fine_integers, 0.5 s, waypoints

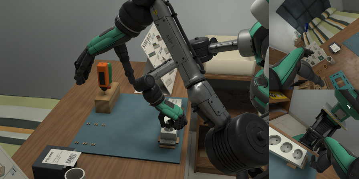R 373 -61 88, 0 0 -100, -100 1 0, 7, tips 18 31 107, 18 62 108, 6 43 74, -10 40 66, -21 39 60. L 497 299 462, 0 -1 -100, -100 0 0, 96, tips 15 12 123, 21 -106 124, 4 -106 125, -13 -107 122, -28 -104 102. Base. Camera 287 948 775, 20 -87 -45, -98 -20 -3
37253,-6076,8797,-22130,22257,-24,669,1759,3112,10692,1814,6234,10818,632,4328,7419,-953,3998,6583,-2099,3898,5982,49650,29897,46194,22221,-22203,112,9600,1506,1198,12309,2107,-10568,12422,400,-10623,12529,-1252,-10687,12155,-2814,-10439,10221,0,0,0

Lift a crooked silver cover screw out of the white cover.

37381,-7204,10366,-20858,23597,-226,1116,1759,2812,10692,1714,6534,10818,631,4336,7438,-957,3988,6579,-2073,3901,5984,49628,29899,46207,22223,-22205,113,9600,1506,1198,12309,2107,-10568,12422,400,-10623,12529,-1252,-10687,12155,-2814,-10439,10221,2,5,0
